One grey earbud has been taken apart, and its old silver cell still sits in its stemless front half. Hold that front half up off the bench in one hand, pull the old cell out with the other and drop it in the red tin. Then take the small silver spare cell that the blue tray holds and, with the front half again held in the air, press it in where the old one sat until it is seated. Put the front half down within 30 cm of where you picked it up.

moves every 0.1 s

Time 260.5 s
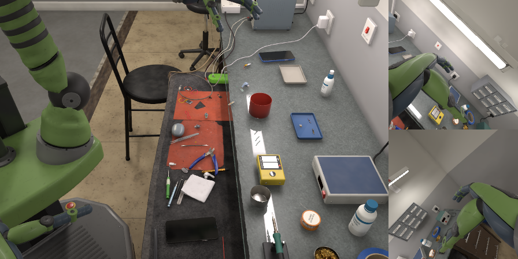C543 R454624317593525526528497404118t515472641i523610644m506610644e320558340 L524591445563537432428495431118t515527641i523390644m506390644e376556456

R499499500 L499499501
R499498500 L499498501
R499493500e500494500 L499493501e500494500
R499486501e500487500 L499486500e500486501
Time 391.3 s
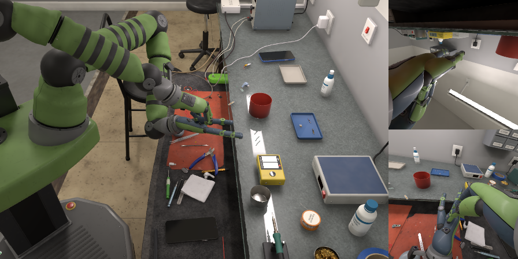C543 R501681455516593532594495467000t517533646i515553643m506534579e387582428 L516667463559422522438473573055t579398600i537334607m506321613e460639538

Rt498487501
Ri500505500m500500501
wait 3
Rt499498499m500501501
hold
hold
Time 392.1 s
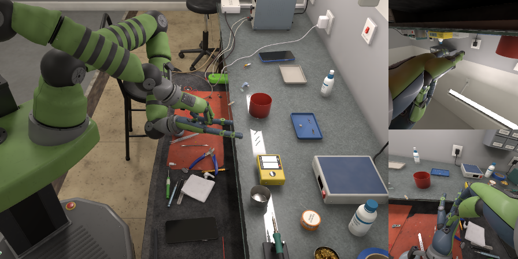C543 R501681455516593532594495467006t516525647i516560643m506533582e387582428 L516667463559422522438473573055t579398600i537334607m506321613e460639538

hold
Li500503504m500503504
Li500501502m500501501
Lt498498499i500502502m500502503
Lt495496498i500502503m500502502
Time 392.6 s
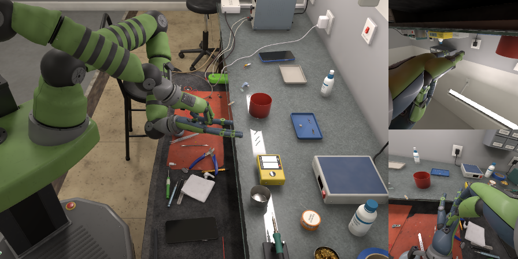C543 R501681455516593532594495467006t516525647i516560643m506533582e387582428 L516667463559422522438473573051t578397599i536338612m506323616e460639538

Rt499496499 Lt494496498m500503504
Rm500501501 Lt494496499m500503503
Lt495497499m500504504
Rt499496498 Lt496497499i500501501
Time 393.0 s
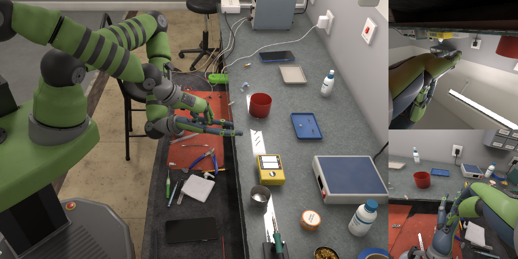C543 R501681455516593532594495467006t516525647i516560643m506533582e387582428 L516667463559422522438473573044t570392597i537338612m506328621e460639538

Lt507505502i500499499m500497496
hold
hold
Lt503502501
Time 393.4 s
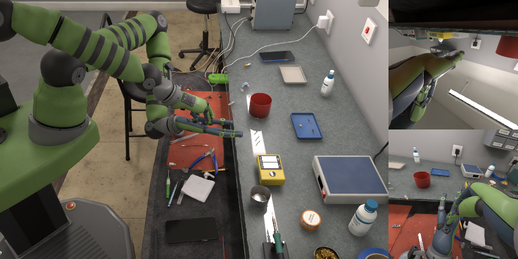C543 R501681455516593532594495467004t517528646i516560643m506533582e387582428 L516667463559422522438473573051t578397599i537337611m506325617e460639538

hold
Li500499499
Lt499498498i498499499
Lt495492493i495498498m499500501
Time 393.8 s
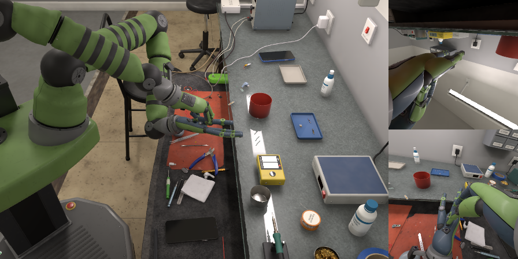C543 R501681455516593532594495467004t517528646i516560643m506533582e387582428 L516667463559422522438473573050t578396599i536337611m506325617e460639538

Lt494488489i493498498m499501501
Lt488485489i493498498m498502502
Lt488488492
Lt492494496
